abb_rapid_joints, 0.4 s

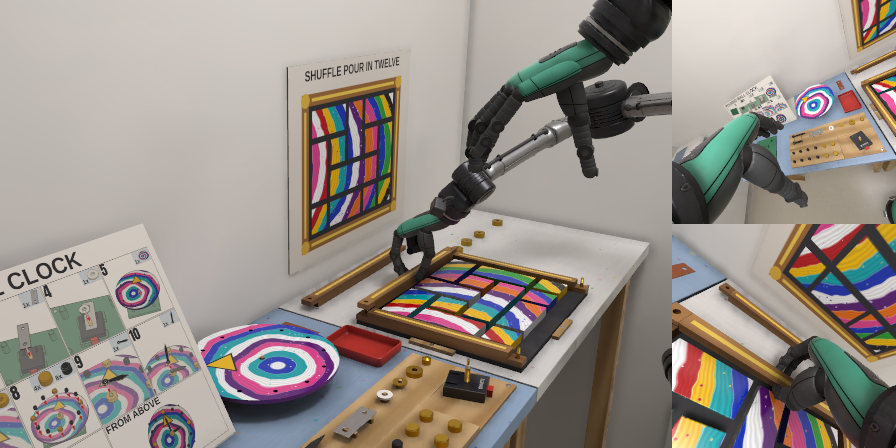R joints 80 40 -99 88 40 -62 84, 589 -184 39, 1 0 -100, 95 -30 1, 17, tips 15 31 124, 24 62 125, 7 63 125, -10 42 56, -22 41 51. L joints 45 82 -2 130 85 -97 40, 377 308 386, 0 0 -100, -100 0 0, 96, tips 15 12 123, 21 -106 124, 4 -106 125, -13 -107 122, -28 -104 102. Torso joints 301. Base. Camera 364 1119 574, 26 -91 -32, -96 -28 1
T_ROB_R: MoveAbsJ [80.4,40.5,-99.4,88.5,40.1,-62.0,84.2], vmax, fine, tool0;
T_ROB_R: g_MoveTo 16.6;
T_ROB_R: Set_thumb [15.3,30.9,123.9];
T_ROB_R: Set_index [23.9,62.4,125.4];
T_ROB_R: Set_middle [6.7,62.5,124.8];
T_ROB_R: Set_ring [-10.1,42.4,56.1];
T_ROB_R: Set_little [-21.7,41.4,51.4];
T_ROB_L: MoveAbsJ [45.2,82.4,-2.1,129.9,85.5,-96.6,40.0], vmax, fine, tool0;
T_ROB_L: g_MoveTo 96.0;
T_ROB_L: Set_thumb [15.0,12.0,123.1];
T_ROB_L: Set_index [21.1,-105.7,124.2];
T_ROB_L: Set_middle [4.0,-106.2,125.3];
T_ROB_L: Set_ring [-12.5,-106.9,121.5];
T_ROB_L: Set_little [-28.1,-104.4,102.2];
Set_torso [301.2];
Set_base [0.0,0.0,0.0];

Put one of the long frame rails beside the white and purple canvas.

T_ROB_R: MoveAbsJ [80.8,40.1,-100.7,88.1,40.3,-61.2,84.9], vmax, fine, tool0;
T_ROB_R: g_MoveTo 1.8;
T_ROB_R: Set_thumb [17.2,49.7,117.1];
T_ROB_R: Set_index [22.5,53.1,122.0];
T_ROB_R: Set_middle [5.9,52.0,120.3];
T_ROB_R: Set_ring [-10.6,42.0,56.4];
T_ROB_R: Set_little [-21.3,41.4,51.4];
T_ROB_L: MoveAbsJ [44.5,82.5,-1.7,129.9,85.4,-96.3,40.0], vmax, fine, tool0;
Set_torso [302.2];
